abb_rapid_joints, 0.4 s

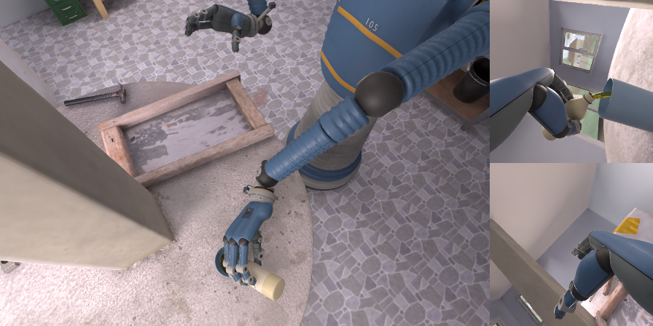R joints 91 62 35 126 -63 94 32, 618 -321 440, 76 63 17, 55 -76 34, 154, tips 26 -17 196, 37 167 199, 7 168 200, -22 168 194. L joints 90 0 12 55 45 69 -73, 958 420 209, 32 81 -49, -82 -2 -57, 57, tips 28 -31 198, 37 -114 200, 7 -115 199, -22 -111 193. Torso joints 402. Camera 975 443 1100, -22 -35 -91, -83 55 -1
T_ROB_R: MoveAbsJ [90.6,62.2,35.4,126.4,-63.1,93.7,32.0], vmax, fine, tool0;
T_ROB_R: g_MoveTo 153.6;
T_ROB_R: Set_thumb [26.4,-17.3,196.4];
T_ROB_R: Set_index [37.1,167.0,198.5];
T_ROB_R: Set_middle [7.0,167.8,199.6];
T_ROB_R: Set_ring [-22.0,168.4,193.7];
T_ROB_L: MoveAbsJ [90.0,-0.5,11.7,55.3,44.7,69.3,-73.3], vmax, fine, tool0;
T_ROB_L: g_MoveTo 57.4;
T_ROB_L: Set_thumb [28.0,-31.4,197.8];
T_ROB_L: Set_index [37.2,-114.3,199.6];
T_ROB_L: Set_middle [7.3,-114.9,199.5];
T_ROB_L: Set_ring [-21.9,-111.0,193.1];
Set_torso [402.3];

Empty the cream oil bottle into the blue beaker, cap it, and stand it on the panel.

T_ROB_R: Set_thumb [26.3,-17.3,196.4];
T_ROB_L: MoveAbsJ [86.9,-3.6,9.7,49.2,46.6,70.2,-85.1], vmax, fine, tool0;
T_ROB_L: g_MoveTo 42.5;
T_ROB_L: Set_thumb [28.8,-62.2,190.8];
T_ROB_L: Set_index [36.9,-96.4,195.6];
T_ROB_L: Set_middle [7.3,-105.9,196.8];
T_ROB_L: Set_ring [-21.7,-109.2,192.8];
